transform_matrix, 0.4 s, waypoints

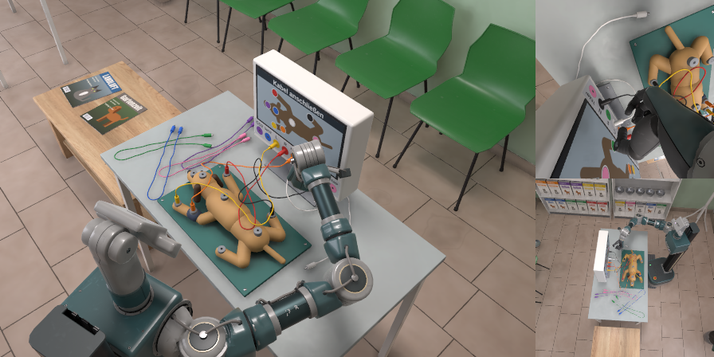R 681 -100 210, 86 24 -44, -46 5 -89, 13, tips 17 27 106, 18 67 108, 6 43 75, -10 40 66, -21 39 60. Base. Camera -203 -468 1209, 58 34 -74, 51 -86 0
matrix: 0.195 -0.463 0.865 0.681 -0.968 0.049 0.245 -0.100 -0.155 -0.885 -0.439 0.210; gripper: 0.013; thumb: 0.017 0.027 0.106; index: 0.018 0.067 0.108; middle: 0.006 0.043 0.075; ring: -0.010 0.040 0.066; little: -0.021 0.039 0.060
base: 0.000 0.000 0.000

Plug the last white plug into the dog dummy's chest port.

matrix: -0.126 -0.498 0.858 0.653 -0.881 0.454 0.134 -0.126 -0.456 -0.739 -0.496 0.215; index: 0.017 0.066 0.108
